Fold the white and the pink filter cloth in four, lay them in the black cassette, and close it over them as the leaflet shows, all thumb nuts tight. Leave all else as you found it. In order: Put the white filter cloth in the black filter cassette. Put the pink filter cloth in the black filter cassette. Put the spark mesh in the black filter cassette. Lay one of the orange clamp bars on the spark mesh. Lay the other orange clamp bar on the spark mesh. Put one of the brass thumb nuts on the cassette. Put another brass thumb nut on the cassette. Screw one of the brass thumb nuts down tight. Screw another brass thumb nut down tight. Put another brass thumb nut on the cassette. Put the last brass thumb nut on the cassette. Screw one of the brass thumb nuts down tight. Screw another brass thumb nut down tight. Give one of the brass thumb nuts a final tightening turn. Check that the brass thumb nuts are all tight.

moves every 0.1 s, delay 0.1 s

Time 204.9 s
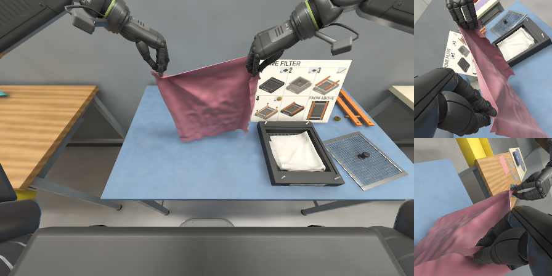C556 R533555339496594534401500488000t509538605i516544606m503544606r490539602l479540592e611524277 L467555341501600500403501474000t508461603i519459605m501457607r490462602l477460592e391535288 E500555

R493509446 L497510457i497513494
R495521465 L498521474
R497534492 L499535498
R499544515 L500544519
R500548533e492512522 L500548534e507516514
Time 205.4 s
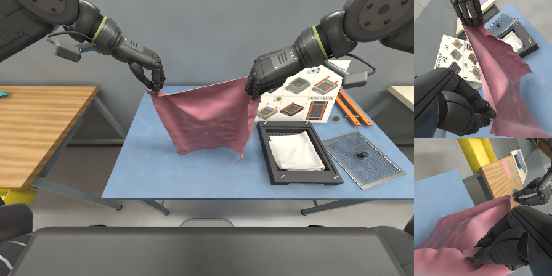C555 R531560325496594535401500488000t509538605i516544606m503544606r490539602l478539592e616526273 L466560330501600501403501474000t507461603i518459605m501457607r490462602l477460592e386538285 E500555

R500547543e487511527 L500547543e512515520
R500546548e484512531 L500546548e517515523
R500545550e481515534 L500545550e520517526
R500545551499498500500e478520537 L500546551501502500500e524519528
R501546551497495499500e474525540 L500547551501505500500
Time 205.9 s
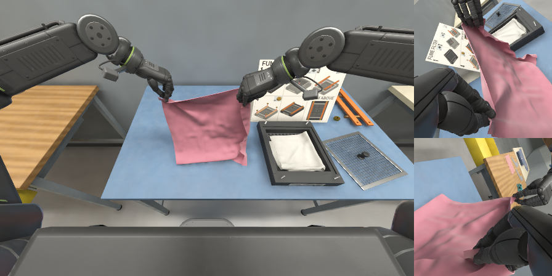C555 R531580342496594533401500487000t509538605i516544606m503544606r490539602l478539592e610532285 L466580348501600499403501475000t507461603i518459605m501457607r490462602l477460592e392545293 E500555

R501547551495492499500e469529542 L500548550501508501500
R500548551493490498500e463532543 L500548549501510501500
R500548550492489498500e455536545 L500549548501511501500
R499546547492488498500e450537542 L500546546501511500500
R499533533e460527531 L501534533501509500500
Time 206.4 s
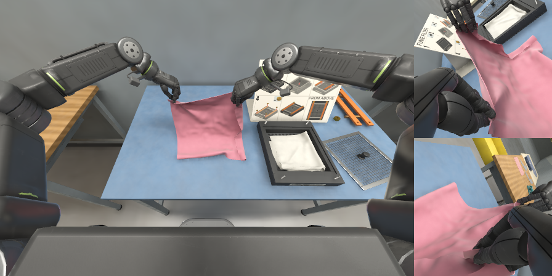C555 R531599362495597524403500476000t509538605i516544606m503544606r490539602l478539592e595544302 L466599367500600499401500486000t507461603i518459605m501457607r490462602l477460592e406555305 E500555

R499519518e475518518 L501519518
R500507506500498500500e488508508
hold
hold
hold
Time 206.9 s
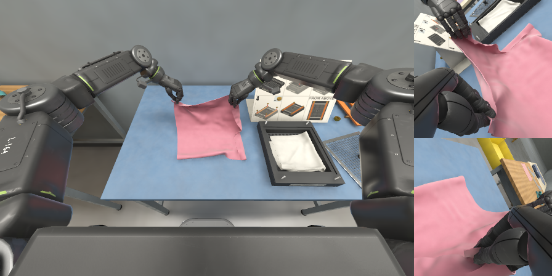C555 R531606368494598520405500470000t509538605i516544606m503544606r490539602l477539592e590548306 L466606374500600499400500493000t507461603i518459605m501457607r490462602l477460592e412558308 E500555

hold
R499499499
L500499498501500500500
hold
hold
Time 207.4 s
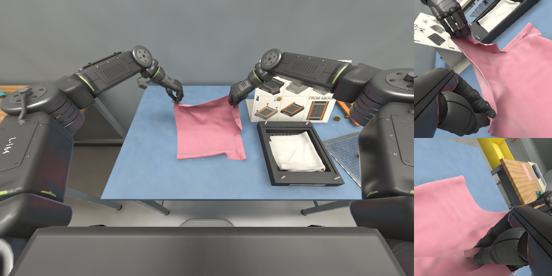C555 R531606368494598520405500470000t509538605i516544606m503544606r490539602l477539592e590548305 L466606374500600500400500493000t507461603i518459605m501457607r490462602l477460592e412558308 E500555

L500499499
hold
R501493498 L501493499
R502477497 L502476499
R503459496 L502459499
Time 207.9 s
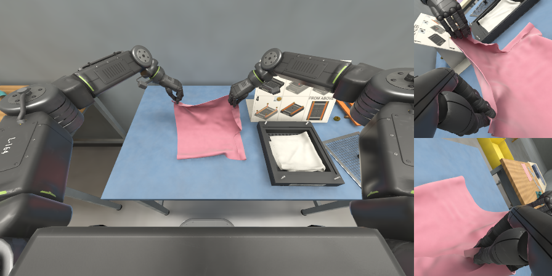C555 R531604368494598520405500470000t509538605i516544606m503544606r490539602l477539592e590547305 L467604374500600500400500492000t507461603i518459605m501457607r490462602l477460592e412557308 E500555

R503447495e502475495 L503448500
R504443494 L504443500500499500500
R503444494 L504443500500498500500e510469504
R503445495500500500500 L504444500500496500500e508466500
R503447496501501500500 L503447499500493500500e506467499
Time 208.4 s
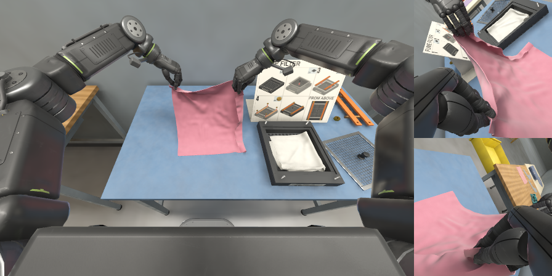C555 R532585367494598520405500470000t509538605i516544606m503544606r490539602l477539592e592539303 L468585375500600500400500491000t507461603i518459605m501457607r490462602l477460592e413549308 E500555

R503449495502502500500 L503449499500489500500
R503451495503503501500 L502451498500487500500
R502452495503503501500e499480494 L502452498500485500500
R502453496503503501500e498480494 L503453498500485500500
R502459496e496482495 L503458498500487500500
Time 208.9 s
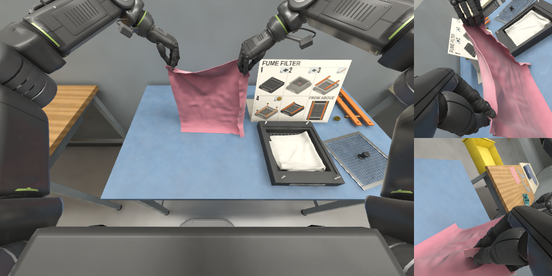C555 R533564366494597524404500474000t509538605i516544606m503544606r490539602l477539592e593529299 L469564375500600500403500474000t507461603i518459605m501457607r490462602l477460592e414535306 E500555

R501472497 L502471498500491500500
R501485497501501500500
L500494499
hold
R500499499
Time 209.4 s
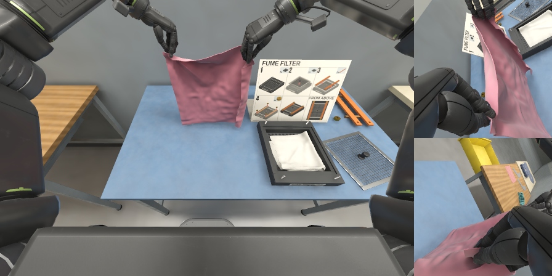C555 R534557366494597525403500475000t509538605i516544606m503544606r490539602l477539592e592526298 L470557375500600500406500467000t507461603i518459605m501457607r490462602l477460592e414531305 E500555

hold
hold
hold
hold
hold
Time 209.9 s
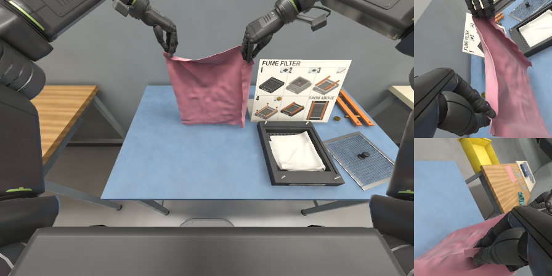C555 R534557366494597525403500475000t509538605i516544606m503544606r490539602l477539592e592526298 L470557375500600500406500466000t507461603i518459605m501457607r490462602l477460592e414531305 E500555

hold
hold
hold
hold
hold
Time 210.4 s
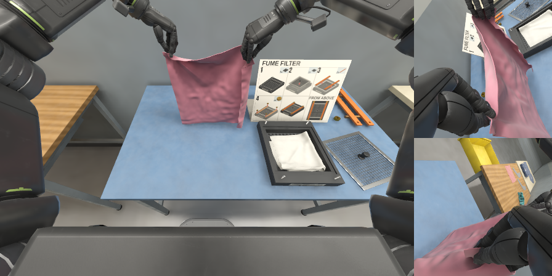C555 R534557366494597525403500475000t509538605i516544606m503544606r490539602l477539592e592526298 L470557375500600500406500467000t507461603i518459605m501457607r490462602l477460592e414531305 E500555

hold
hold
hold
hold
hold
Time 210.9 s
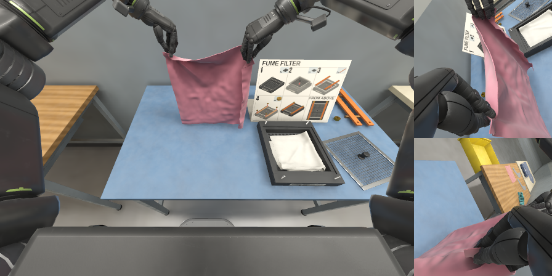C555 R534557366494597525403500475000t509538605i516544606m503544606r490539602l477539592e592526298 L470557375500600500406500467000t507461603i518459605m501457607r490462602l477460592e414531305 E500555

hold
hold
hold
hold
hold
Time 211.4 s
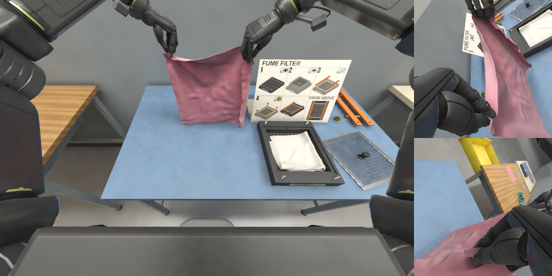C555 R534557366494597525403500475000t509538605i516544606m503544606r490539602l477539592e592526298 L470557375500600500406500467000t507461603i518459605m501457607r490462602l477460592e414531305 E500555

hold
hold
hold
hold
hold
hold
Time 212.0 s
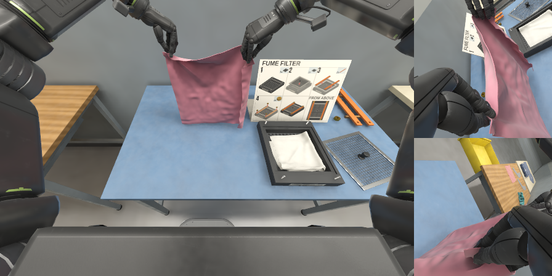C555 R534557366494597525403500475000t509538605i516544606m503544606r490539602l477539592e592526298 L470557375500600500406500467000t507461603i518459605m501457607r490462602l477460592e414531305 E500555

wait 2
R499499496500499500500 L499499496
R495500486499496500500 L494500485500501500500
R491500474498492499500 L488500473
R488500466498489499500 L484500465500502500500
R487500463498488499500 L482499462e467500478
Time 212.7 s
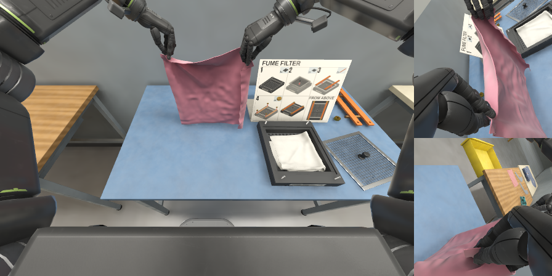C555 R532557360493597524405501469000t509538605i516544606m503544606r490539602l477539592e594526297 L467557369500600500405500467000t507461603i518459605m501457607r490462602l477460592e407532302 E500555

R487501462497487499500 L482499461500502500500e468500477
R487502462497487499500 L482500460500502500500e469501476
R487502462497486498500 L483500460499502500500e470503475
R487502462497486498500 L482500460499502500500
R487501461497487498500e501497498 L482500459499502500500
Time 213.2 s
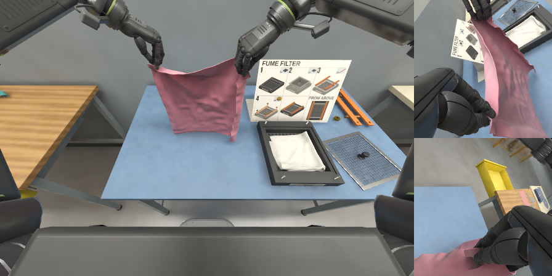C555 R526558346491598519412501453000t509538605i516544606m503544606r490539602l477539592e597526295 L460557355500600501405500470000t507461603i518459605m501457607r490462602l477460592e395532292 E500555

R487501461497487499500e501497498 L482500459499502500500
R487501461497487499500e500497498 L482499459499502499500
R487501461497487499500e500498499 L482499459499503499500
R486502461497486499500e498498501 L482500460
R486502461497486499500 L482500460500503500500
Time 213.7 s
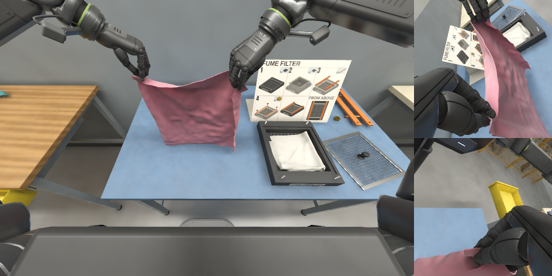C555 R522559332490598515421501439000t509538605i516544606m503544606r490539602l477539592e598525294 L454557341500600501404500472000t507461603i518459605m501457607r490462602l477460592e386535283 E500555

R487502461497486499500 L482500460
R488501463497488499500 L484500461
R491501473498491499500 L488500471499501500500
R495500484
hold
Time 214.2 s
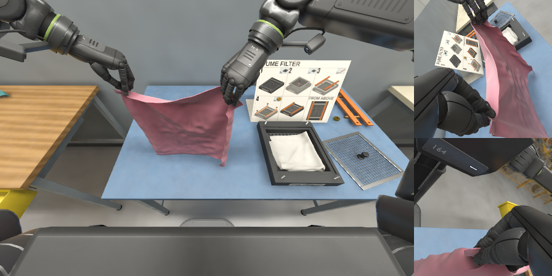C555 R516560319490599510432500427000t509537605i516544606m503544606r490539602l477539592e597525295 L447558327500600501403501474000t507461603i518459605m501457607r490462602l477460592e378539271 E500555

L500499497
hold
hold
hold
hold
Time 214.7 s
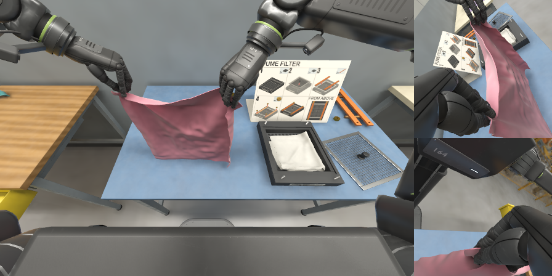C555 R516560318490599510432500426000t509537605i516544606m503544606r490539602l477539592e597525295 L447558326500600500403500475000t507461603i518459605m501457607r490462602l477460592e378539270 E500555

hold
L502499499
hold
hold
hold
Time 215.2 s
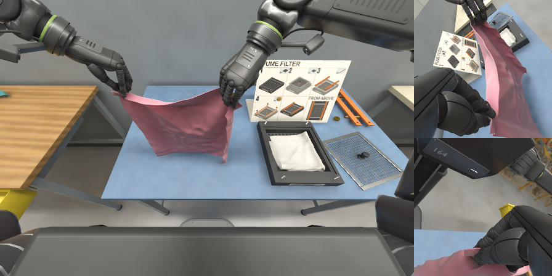C555 R516560318490599510432500426000t509537605i516544606m503544606r490539602l477539592e597525295 L447558326500600500403500475000t507461603i518459605m501457607r490462602l477460592e378539270 E500555

hold
hold
hold
hold
hold
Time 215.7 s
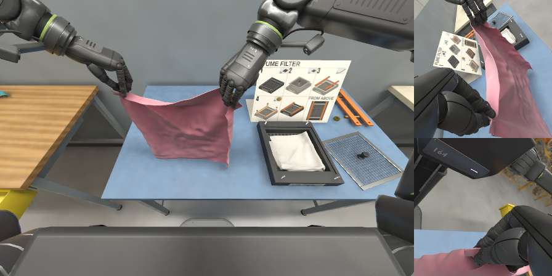C555 R516560318490599510432500426000t509537605i516544606m503544606r490539602l477539592e597525295 L447558326500600500403500475000t507461603i518459605m501457607r490462602l477460592e378539270 E500555

hold
hold
hold
hold
hold
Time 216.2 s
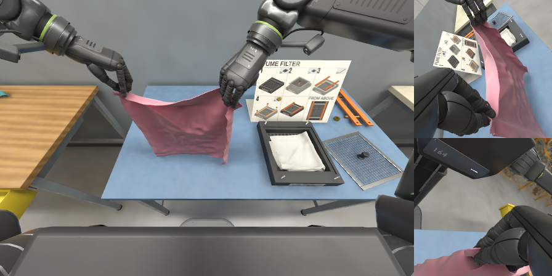C555 R516560318490599510432500426000t509537605i516544606m503544606r490539602l477539592e597525295 L447558326500600500403500475000t507461603i518459605m501457607r490462602l477460592e378539271 E500555

hold
hold
hold
hold
hold
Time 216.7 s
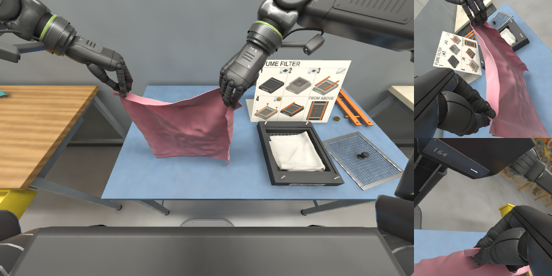C555 R516560318490599510432500426000t509537605i516544606m503544606r490539602l477539592e597525295 L447558326500600500403500475000t507461603i518459605m501457607r490462602l477460592e378539271 E500555

hold
hold
hold
hold
hold
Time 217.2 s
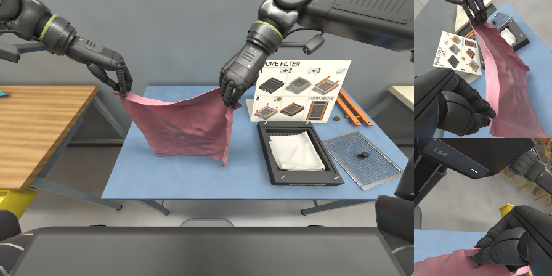C555 R516560318490599510432500426000t509537605i516544606m503544606r490539602l477539592e597525295 L447558326500600500403500475000t507461603i518459605m501457607r490462602l477460592e378539271 E500555

hold
hold
hold
hold
hold
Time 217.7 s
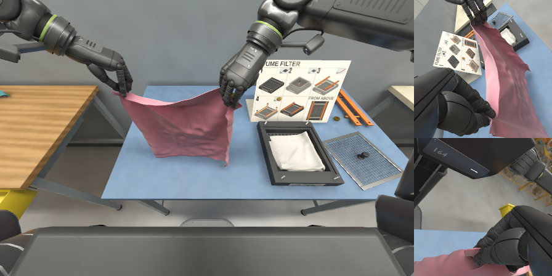C555 R516560318490599510432500426000t509537605i516544606m503544606r490539602l477539592e597525295 L447558326500600500403500475000t507461603i518459605m501457607r490462602l477460592e378539271 E500555

hold
hold
hold
hold
hold
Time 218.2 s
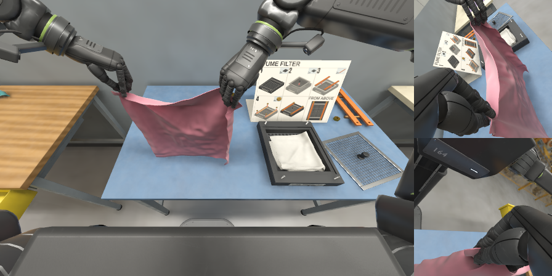C555 R516560318490599510432500426000t509537605i516544606m503544606r490539602l477539592e597525295 L447558326500600500403500475000t507461603i518459605m501457607r490462602l477460592e378539271 E500555

hold
hold
R506506502500501500500 L500506502
R511513506500502500500 L500512506
R511517509500503500500e506507498 L498516509
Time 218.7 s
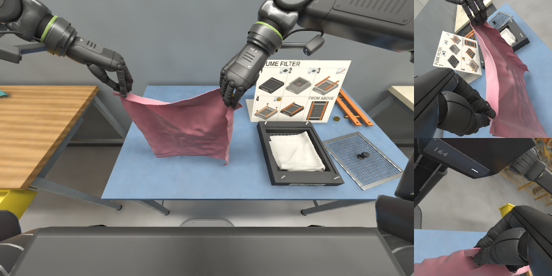C555 R518561319490599510432500427000t509537605i516544606m503544606r490539602l477539592e598526295 L447559327500600500403500475000t507461603i518459605m501457607r490462602l477460592e378539271 E500555

R508518511 L496517511
R500517512501502501500 L491516512
R492515513 L486515513
R486514514502501501500 L483514515
R483514516502501502500 L482514516
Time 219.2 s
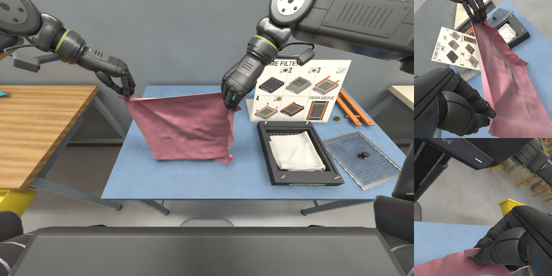C555 R518567324489599510430500429000t509537605i516543606m503544606r490539602l476540592e597527296 L444565332500600500403500475000t507461603i518459605m501457607r490462602l477460592e378541272 E500555

R484517519502501502500 L483517519e502502505
R487520523503501502500 L486520523
R491525527503503502500 L490525527
R495529531503504502500e488513512 L494529531
R497532533503504503500 L496532533
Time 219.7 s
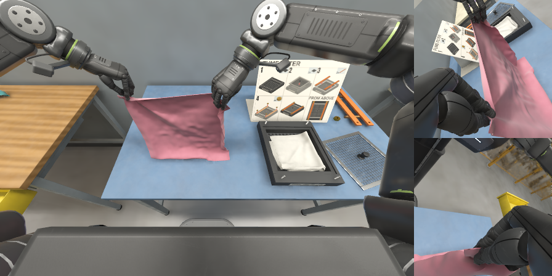C555 R512575333487598513429500430000t509537605i516544606m503544606r490539602l476540592e592531301 L438573341501600499403501475000t507461603i518459605m501457607r490462602l477460592e379543274 E500555

R498534534503504503500 L498533535501500501500
R500534534503505502500 L499534535
R503534534503506502500 L502534535
R506534535503507502500e489519510 L505533534
R509533535502507502500 L508533534
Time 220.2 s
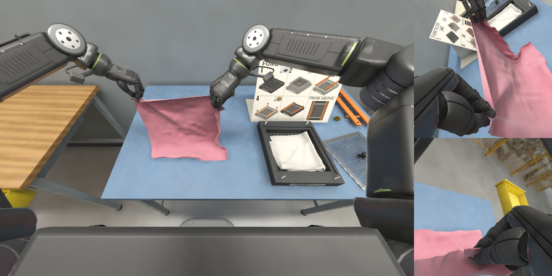C555 R511589348485597517424500435000t509538605i516544606m503544606r490539602l476541592e587540306 L438587356500600499403500475000t507461603i518459605m501457607r490462602l477460592e385547285 E500555

R511533535502507501500 L510533534e525511532
R512533534502507501500 L511533534e528511533
R512533534503508501500 L511533535e530512531
R512531533503508501500 L510531533
R509522524502506501500 L508522524
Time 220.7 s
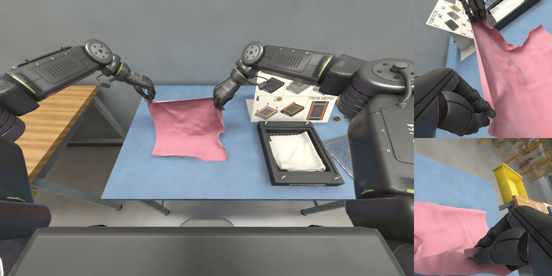C555 R515601360486597520419500441000t509538605i516544606m503544606r490539602l476541593e583546309 L441599369500600499403500475000t507461603i518459605m501457607r490462602l477460592e393550294 E500555

hold
L502505504
R502500500
hold
hold
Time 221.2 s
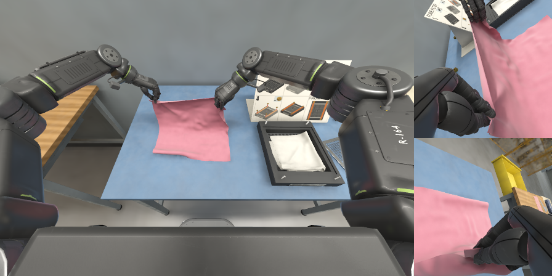C555 R516606365486597521417500444000t509538605i516544606m503544606r490539602l476542593e580550310 L443604373500600500403500475000t507461603i518459605m501457607r490462602l477460592e399553299 E500555

hold
hold
R502499499
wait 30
R501494499 L503484503
R500488500 L506469507
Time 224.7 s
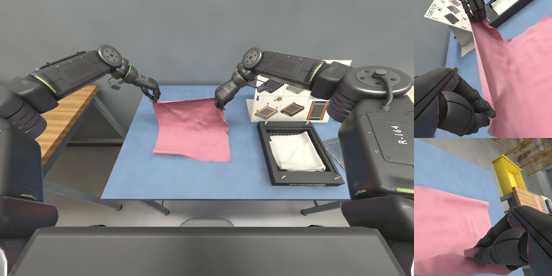C555 R516606365486597521417500444000t509538605i516544606m503544606r490539602l476542593e580550310 L443604374500600500403500475000t507461603i518459605m501457607r490462602l477460592e399553299 E500555

R500484500 L508457510
R500481500 L510453510
R500480499 L509452510e520479512
R500480499 L508455509e521480513
R500483499 L507461509e521482511
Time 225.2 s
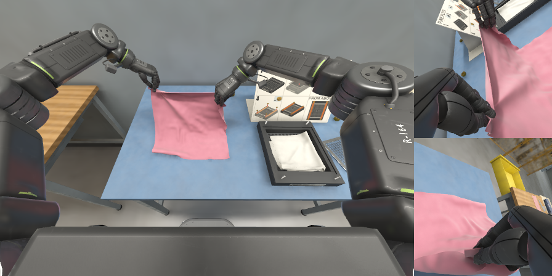C555 R516601366486597521417500445000t509538605i516544606m503544606r490539602l477540592e580548310 L445590377500600500403500475000t507461603i518459605m501457607r490462602l477460592e403548302 E500555

R500486500 L506472509
R500494500 L504491511
R500502501 L502510513
R500509502 L501525515
R500513503 L500534515
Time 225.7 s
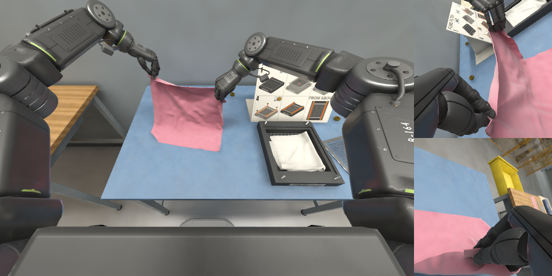C555 R516596366486597521417500445000t509538605i516544606m503544606r490539602l477539592e580546310 L447581382500600500403500475000t507461603i518459605m501457607r490462602l477460592e410544306 E500555

R500515502 L500538514
R500516502e493509503 L500541512
R501517502e493507502 L500542510
R501517502 L501540509
R501512501 L501529505
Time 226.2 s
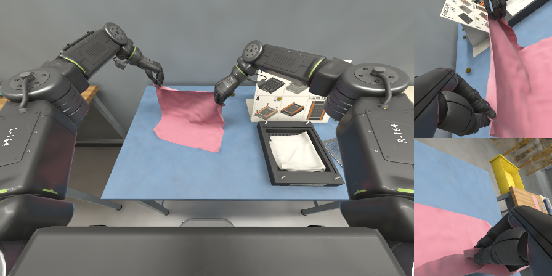C555 R516603367486597521417500445000t509538605i516544606m503544606r490539602l477539592e578549311 L447596388500600500403500475000t507461603i518459605m501457607r490462602l477460592e419552311 E500555

R500507500
L501506499
hold
hold
hold
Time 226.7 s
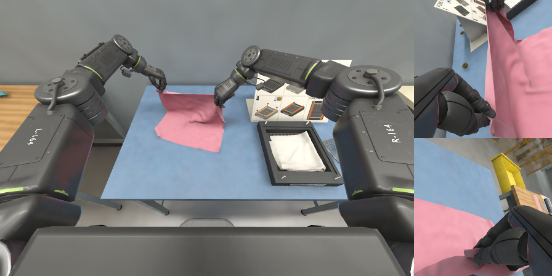C555 R515606368486597521417500445000t509538605i516544606m503544606r490539602l477539592e577550311 L447603391500600500403500475000t507461603i518459605m501457607r490462602l477460592e427556313 E500555

hold
hold
hold
hold
R501499498
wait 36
R494506483498499499500 L493506482500507500500
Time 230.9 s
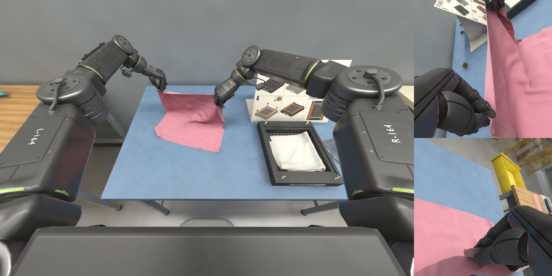C555 R516606368486597521417500445000t509538605i516544606m503544606r490539602l477539592e577550311 L447603391500600500403500475000t507461603i518459605m501457607r490462602l477460592e427556313 E500555

R487513468496498497500 L486514467500514500500
R482521456494497496500 L481522456500519500500e448507479
R480525452494497495500 L479527452500521499500
R481531453493497496500e499506500 L480532454500521499500
R483536457493497496500e496510502 L482537458499520499500
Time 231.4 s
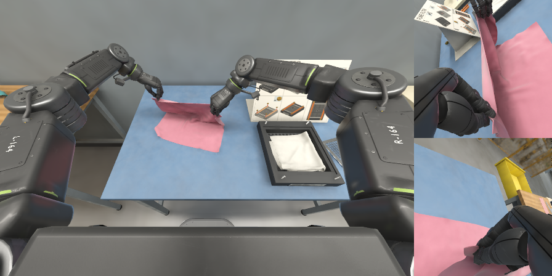C555 R510612356490598516418501442000t509538605i516544606m503544606r490539602l477539592e580551311 L441610379500600501400500494000t507461603i518459605m501457607r490462602l477460592e409559306 E500555

R485539461494497497500 L484541462499516500500
R487541465496498497500 L486543466499513500500
R488542468497498498500 L487544470500511500500
R490542473497499498500e491522502 L489544474500509500500
R493541480498499499500e491522501 L492542481500506500500
